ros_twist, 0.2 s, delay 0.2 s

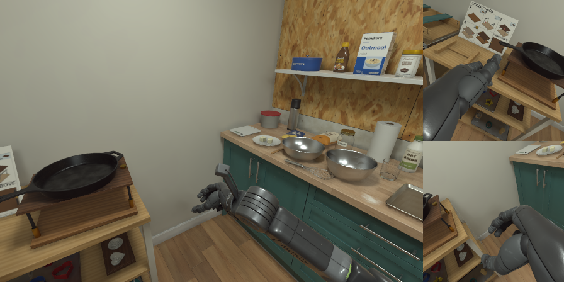R 519 -234 764, 56 58 -60, 71 -71 -3, 39, tips 14 20 124, 23 74 125, 7 74 125, -10 40 66, -21 39 60. L 509 230 778, 56 -57 -60, -72 -70 0, 0, tips 65 -96 80, 23 -81 105, 5 -84 111, -13 -79 106, -32 -68 91. Base. Head -28 22. Camera 81 -42 1159, 82 -43 -39, -47 -89 0

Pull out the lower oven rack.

right_twist: {linear: {x: 0.004, y: -0.004, z: -0.003}, angular: {x: 0.00, y: 0.00, z: 0.00}}
right_gripper: {position: 0.039}
right_thumb: {thumb_x: 0.000, thumb_y: 0.000, thumb_z: 0.000}
right_index: {index_x: 0.000, index_y: 0.000, index_z: 0.000}
right_middle: {middle_x: 0.000, middle_y: 0.000, middle_z: 0.000}
right_ring: {ring_x: 0.000, ring_y: 0.000, ring_z: 0.000}
right_little: {little_x: 0.000, little_y: 0.000, little_z: 0.000}
left_twist: {linear: {x: 0.004, y: -0.004, z: -0.001}, angular: {x: 0.00, y: 0.00, z: 0.00}}
left_gripper: {position: 0.000}
left_thumb: {thumb_x: 0.000, thumb_y: 0.000, thumb_z: 0.000}
left_index: {index_x: 0.000, index_y: 0.000, index_z: 0.000}
left_middle: {middle_x: 0.000, middle_y: 0.000, middle_z: 0.000}
left_ring: {ring_x: 0.000, ring_y: 0.000, ring_z: 0.000}
left_little: {little_x: 0.000, little_y: 0.000, little_z: 0.000}
cmd_vel: {linear: {x: -0.180, y: -0.094}, angular: {z: -0.22}}
head: {pan: 0.00, tilt: 0.00}
